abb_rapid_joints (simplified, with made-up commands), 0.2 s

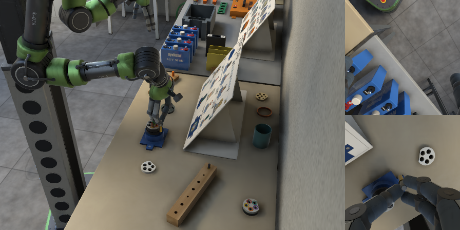R joints 8 -26 127 25 -81 125, 324 -227 1001, -7 -13 -99, -68 -72 14, 0, tips 0 -7 145, 12 9 147, -12 4 145. L joints 31 -16 126 -42 -105 -104, 272 421 1042, 0 0 -100, -51 86 0, 126, tips 0 75 145, 12 -74 147, -12 -74 147. Torso joints 813. Base. Camera 303 -1180 1802, 5 77 -64, 100 -7 0
T_ROB_R: MoveAbsJ [7.9,-26.1,127.4,24.8,-80.7,125.2], v10, fine, tool0;
T_ROB_R: g_MoveTo 0.0;
T_ROB_R: Set_thumb [0.0,-7.4,145.0];
T_ROB_R: Set_index [11.5,9.2,147.5];
T_ROB_R: Set_middle [-11.5,4.3,145.1];
T_ROB_L: MoveAbsJ [31.3,-16.2,126.2,-41.6,-104.6,-103.8], v10, fine, tool0;
T_ROB_L: g_MoveTo 126.1;
T_ROB_L: Set_thumb [0.0,75.2,145.4];
T_ROB_L: Set_index [11.5,-74.1,146.5];
T_ROB_L: Set_middle [-11.5,-74.1,146.5];
Set_torso [813.0];
Set_base [0.0,0.0,0.0];

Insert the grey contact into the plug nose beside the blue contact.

T_ROB_R: MoveAbsJ [-11.5,-31.9,130.5,16.8,-68.4,145.3], v400, fine, tool0;
T_ROB_R: Set_thumb [0.0,-1.7,142.7];
T_ROB_R: Set_index [11.5,1.2,144.5];
T_ROB_R: Set_middle [-11.5,3.9,144.5];
Set_base [0.1,0.0,0.0];
